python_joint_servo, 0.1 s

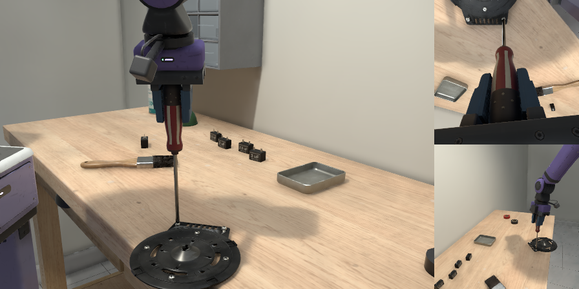R joints -24 21 -8 123 20 36 85, 694 102 198, 0 16 -99, -100 -8 -1, 27. Camera 836 -495 331, -12 95 -29, 99 13 1
arm.servo_j([-0.411, 0.363, -0.133, 2.143, 0.354, 0.620, 1.487])
arm.gripper.move(0.027)

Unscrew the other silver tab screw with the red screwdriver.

arm.servo_j([-0.317, 0.381, -0.027, 2.115, 0.272, 0.686, 1.083])
arm.gripper.move(0.018)
